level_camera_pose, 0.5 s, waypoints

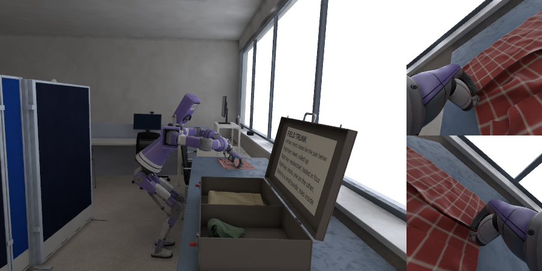R 293 530 2189, 0 100 0, 99 0 13, 9, tips 16 38 122, 21 59 124, 4 65 124, -13 62 122. L 248 530 2524, 0 100 0, -99 0 -13, 7, tips 16 -38 121, 21 -58 123, 4 -63 124, -13 -61 122. Base. Camera 543, 0 12 99, 100 -3 0
R573632797500600500599500513009t500500500i500500500m500500500r500500500 L562632881500600500401500487007t500500500i500500500m500500500r500500500 B500500500

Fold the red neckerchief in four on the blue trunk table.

R574632797500600500599500513000t500504499i500495499m500495500r500496500 L563632881500600500401500487002t500497500i500503500m500503500r500503500
